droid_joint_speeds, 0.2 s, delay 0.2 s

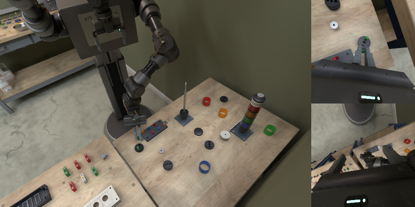R joints 133 5 -86 123 -69 39 -143, 317 -11 458, 0 0 -100, 0 100 0, 110. L joints 78 -3 -116 79 -45 -36 -34, 579 -54 63, 51 -18 -84, -34 -94 0, 11. Torso joints 787. Base. Camera 1101 -134 862, -63 24 -73, 44 90 -8

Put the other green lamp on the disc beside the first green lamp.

[0.00, -0.02, 0.00, -0.02, 0.00, 0.00, 0.00, 0.00, -0.01, -0.04, -0.01, -0.17, 0.07, 0.10, -0.10, 1.00, 0.000, 0.000, 0.000, 0.00]
